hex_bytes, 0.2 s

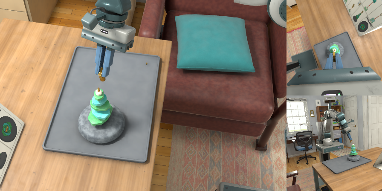R -69 655 584, -16 92 -35, -91 0 42, 8. Camera 1747, 3 79 61, 100 -4 0

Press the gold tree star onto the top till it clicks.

80B806803800800800FFF
